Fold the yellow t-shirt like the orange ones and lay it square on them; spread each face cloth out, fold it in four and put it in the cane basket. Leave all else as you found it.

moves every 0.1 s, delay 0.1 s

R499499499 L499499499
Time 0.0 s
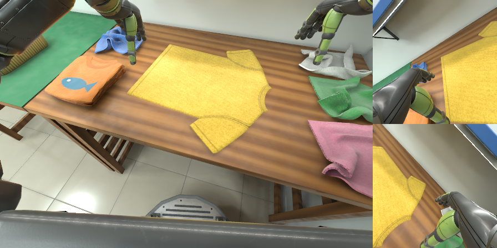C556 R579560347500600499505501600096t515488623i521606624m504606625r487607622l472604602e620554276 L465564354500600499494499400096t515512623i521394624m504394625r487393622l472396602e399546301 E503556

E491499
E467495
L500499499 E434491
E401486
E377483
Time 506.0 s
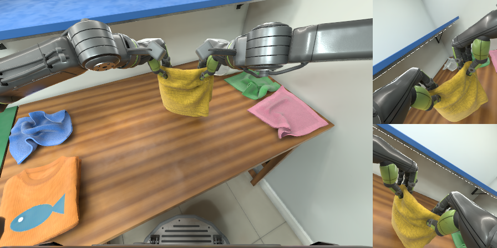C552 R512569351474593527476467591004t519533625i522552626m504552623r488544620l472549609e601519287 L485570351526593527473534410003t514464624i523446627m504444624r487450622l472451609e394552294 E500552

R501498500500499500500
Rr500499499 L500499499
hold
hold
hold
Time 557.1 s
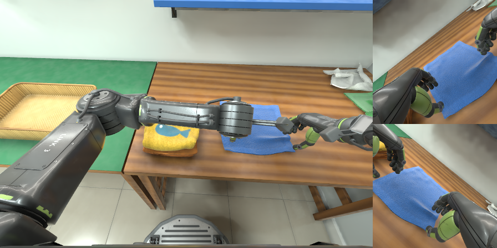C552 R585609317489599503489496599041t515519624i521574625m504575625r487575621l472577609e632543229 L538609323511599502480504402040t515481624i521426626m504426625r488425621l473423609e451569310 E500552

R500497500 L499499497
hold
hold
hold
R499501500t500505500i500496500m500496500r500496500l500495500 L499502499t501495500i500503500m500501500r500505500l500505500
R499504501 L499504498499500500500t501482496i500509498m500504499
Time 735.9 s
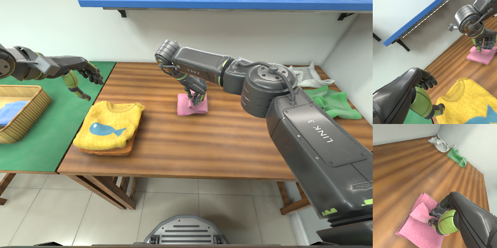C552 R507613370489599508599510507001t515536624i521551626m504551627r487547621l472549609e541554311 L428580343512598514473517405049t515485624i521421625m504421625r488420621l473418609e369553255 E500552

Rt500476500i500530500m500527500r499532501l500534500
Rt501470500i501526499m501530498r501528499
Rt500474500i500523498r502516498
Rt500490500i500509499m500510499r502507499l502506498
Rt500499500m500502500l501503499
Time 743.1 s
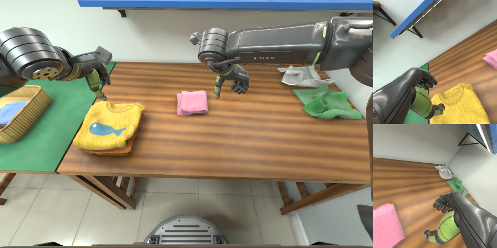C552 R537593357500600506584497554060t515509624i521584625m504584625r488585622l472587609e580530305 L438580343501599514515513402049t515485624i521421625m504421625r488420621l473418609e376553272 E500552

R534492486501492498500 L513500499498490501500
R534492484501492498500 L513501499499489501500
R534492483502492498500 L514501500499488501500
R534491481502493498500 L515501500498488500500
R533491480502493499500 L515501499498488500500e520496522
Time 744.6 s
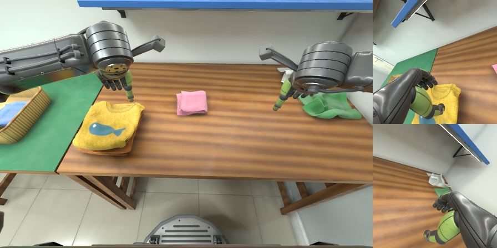C552 R573585337502599513566489575060t515509624i521584625m504584625r488585622l472587609e620532271 L453582343496600506555507417049t515485624i521421625m504421625r488420621l473418609e396545295 E500552

hold
L499499499
R499498500 L498499499
hold
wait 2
B504501499
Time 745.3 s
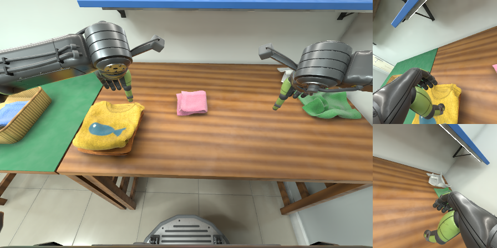C552 R573585338502599513566489574060t515509624i521584625m504584625r488585622l472587609e620532271 L453582343496600506555507417049t515485624i521421625m504421625r488420621l473418609e396545295 E500552

B515502496
B528504493
R499502504499500500500 B536505492
B534505492
B523503495
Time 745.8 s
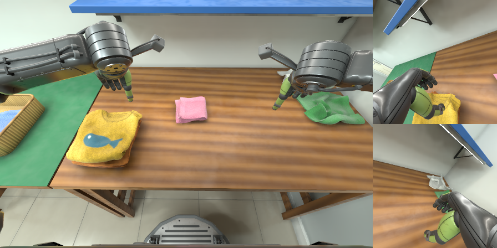C552 R573585338502599513566489574060t515509624i521584625m504584625r488585622l472587609e620532270 L453582344496600506555507417049t515485624i521421625m504421625r488420621l473418609e396545293 E500552

hold
hold
hold
hold
hold
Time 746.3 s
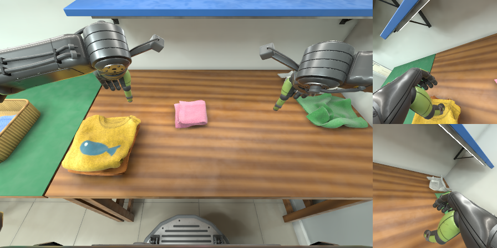C552 R573584337501599514566489574060t515509624i521584625m504584625r488585622l472587609e620532272 L453581343496600507555508417049t515485624i521421625m504421625r488420621l473418609e396545296 E500552

hold
hold
hold
hold
hold
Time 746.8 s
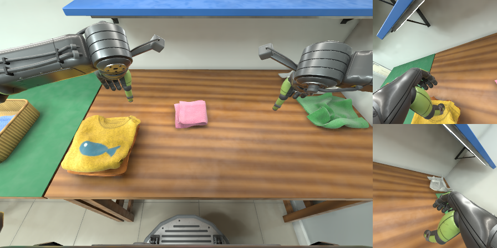C552 R573585338502599513566489575060t515509624i521584625m504584625r488585622l472587609e620532271 L453582343496600506555507417049t515485624i521421625m504421625r488420621l473418609e396545295 E500552

L504500501500497499500t500499500i500501500m500501500r500501500l500501500
L510502503499493498500e513495509
L516504504498488497500e521489513
L520504505499485497500e525489515
L521505506499484497500e528490515
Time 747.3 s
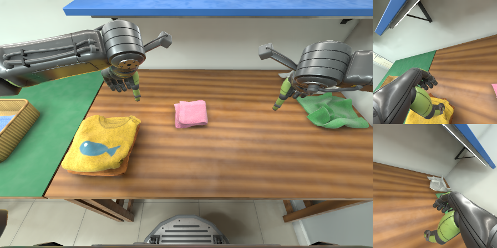C552 R573585338502599513566489574060t515509624i521584625m504584625r488585622l472587609e620532271 L459584345499600503568503426048t515485624i521422625m504422625r488421621l473419609e404542300 E500552

L520507506499485496500e527491513
L519508505499485496500e526491511
L519509505499485496500e526493510
L519510506500486496500e527493509
L518511506500486496500e524494507
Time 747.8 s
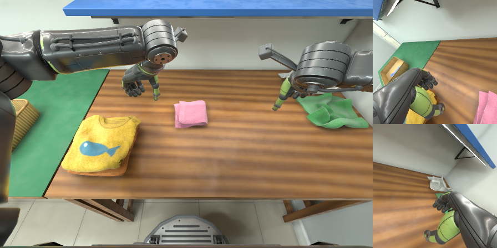C552 R573585338502599513566489574060t515509624i521584625m504584625r488585622l472587609e620532271 L470589348505600502586497449048t515485624i521422625m504422625r488421621l473419609e419538306 E500552

L517511506500486496500e524494506
L517512505500487496500e525496506
L517512505500487496500e524498505
L516513505500487496500e523504505
L516514506501487496500
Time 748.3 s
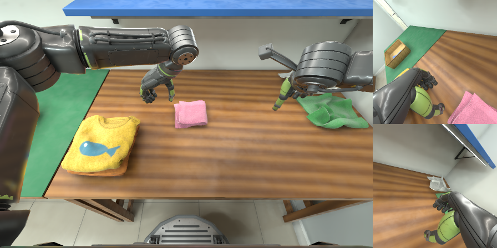C552 R573585338502599513566489574060t515509624i521584625m504584625r488585622l472587609e620532271 L479596351511599503595491470048t515485624i521422625m504422625r488421621l473419609e429536309 E500552

L516516506501488497500
L515517505500488497500
L514519505500489497500
L513518505501490497500
L511516504501492497500
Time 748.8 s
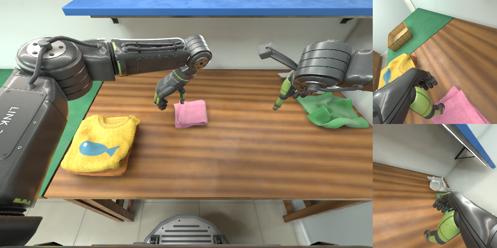C552 R573585338502599513566489574060t515509624i521584625m504584625r488585622l472587609e620532271 L489606355515599507599485494048t515485624i521422625m504422625r488421621l473419609e443544311 E500552

L507512502501494498500
L504508501501496498500
L502504501
L500501500500499500500
hold
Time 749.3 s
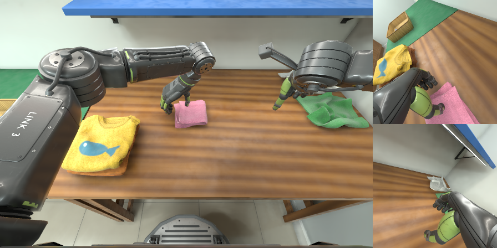C552 R573585338502599513566489574060t515509624i521584625m504584625r488585622l472587609e620532271 L492611357517598509598483500048t515485624i521422625m504422625r488421621l473419609e446548312 E500552

hold
hold
L499502499
L500506499
L500510499
L500511499
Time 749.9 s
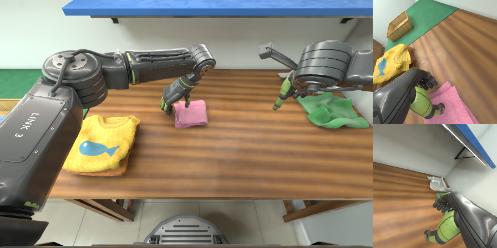C552 R573585338502599513566489574060t515509624i521584625m504584625r488585622l472587609e620532271 L492613357517598509599483501048t515485624i521422625m504422625r488421621l473419609e446549312 E500552

L500511499
L501510498
L501507499
L500506499
L499505499t500501500
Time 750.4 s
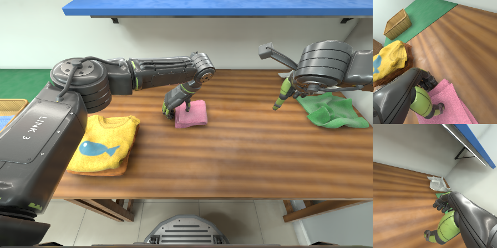C552 R573585338502599513566489574060t515509624i521584625m504584625r488585622l472587609e620532271 L493618357517598509599483501047t515484624i521422625m504422625r488421621l473419609e447552312 E500552

L499503499
L500502499m500499501
hold
Lt500501501m500498501
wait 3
Lm500498501
hold
Lt501502500
hold
Lm500497502
hold
Lt500496500i500505500m500503501r500505500l500507500
L500502499t500495500m500505500
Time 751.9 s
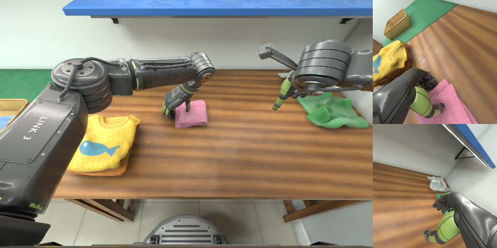C552 R573585338502599513566489574060t515509624i521584625m504584625r488585622l472587609e620532272 L493618357517598509599483501047t515485625i521422625m504422625r488421621l473419609e448552312 E500552

L501502499i500505500m500505500r500505500l500506500
L502501498t500495500i500505500m500505500r500505500l500506500
L502501498t500495500i500505500m500505500r500505500l500505500
Lt500495500i500505500m500505500r500505500l500505500
L501501499t500495500i500505500m500505500r500505500l500505500
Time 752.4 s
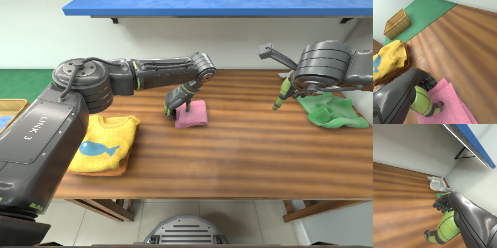C552 R573585338502599513566489574060t515509624i521584625m504584625r488585622l472587609e620532272 L494618357517598509599483500036t515480625i521430625m504429626r488429621l473429609e448553312 E500552

L502501499t500494500i500505500m500505500r500505500l500505500
L502502499t500493500i500505500m500506500r500505500l500504500
L502502499t500493500i500506500m500506500r500505500l500504500
L501501498t500493500i500506500m500506500r500505500l500504500
L501501498t500492499i500507499m500506499r500505500l500504500
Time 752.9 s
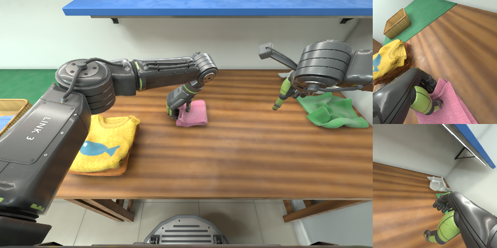C552 R573585338502599513566489574060t515509624i521584625m504584625r488585622l472587609e620532272 L495618357517598509598483501023t515475625i521436626m504437626r488436621l473436609e449553312 E500552

L501502499t500497499i500507499m500506499r500505500l500504500
L501502499i500507499m500506499r500505500l500504500
L501502499i500506500m500506500r500505500l500504500
Li500506500m500506500r500505500l500504500
Li500507500m500506500r500505500l500504500
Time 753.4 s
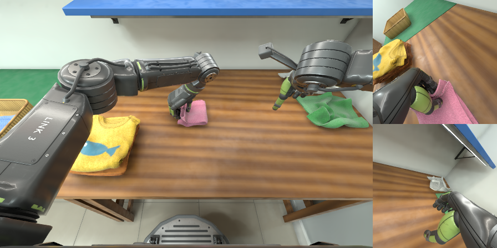C552 R573585338502599513566489574060t515509624i521584625m504584625r488585622l472587609e620532272 L496618357517598509598483501014t515473625i521443626m504444626r488444622l472443609e451553312 E500552

Li500508498m500507499r500505500l500504500
Lt500496499i500506498m500503498r500506500l500506500
L501502498t502479495i499511496m501507496
Lt504463486i498516492m501510494
Lt506454478i498522488m501513493
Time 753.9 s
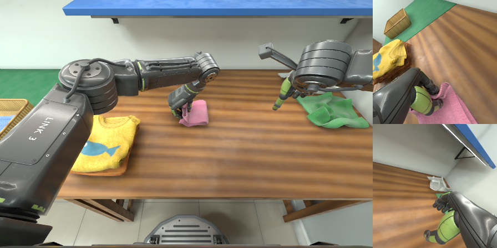C552 R573585338502599513566489575060t515509624i521584625m504584625r488585622l472587609e620532272 L496618357517598509599483501010t515474625i521451625m504449626r488452622l472450609e451553312 E500552

Li497523488
Lt505457479
Lt505457479m500513493
Li497524487m499514493
Lt505456479i497525487m501515493
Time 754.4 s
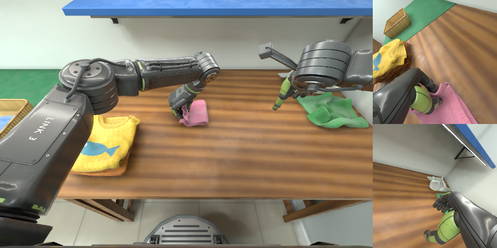C552 R572585338502599513566489574060t515509624i521584625m504584625r488585622l472587609e620532272 L496618357517598509598483500006t515470624i521450626m504449626r488452622l472451609e451553312 E500552

Lt506456478
hold
L499498499500500500500t505455478m502516492
L500496499
L500493498
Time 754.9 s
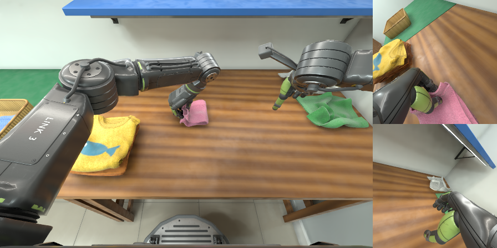C552 R572585338502599513566489574060t515509624i521584625m504584625r488585622l472587609e620532272 L496617357517598509598482500005t515469625i521449626m503450626r488452622l472451609e451552312 E500552

L502487497t506455477i497526486
L503483497
L503482496
L503482495
L503482494
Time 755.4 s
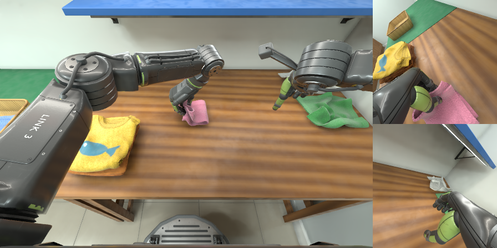C552 R572585338502599513566489575060t515509624i521584625m504584625r488585622l472587609e620532271 L498611356517598509598483500004t515469625i521449626m503450627r488453622l472451609e451549311 E500552

L504482494
L504483493
L503485491
L502486492
L501489493
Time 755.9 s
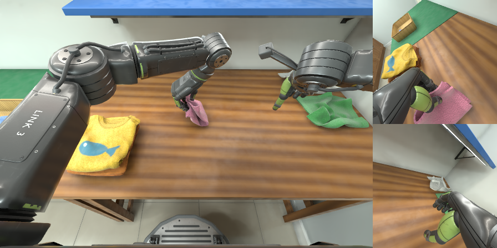C552 R572585338502599513566489574060t515509624i521584625m504584625r488585622l472587609e620532271 L500603352517598509599483500004t515469625i521449626m503450627r488453622l472451609e451545311 E500552

L501492494
L501495496
L500497498
hold
hold
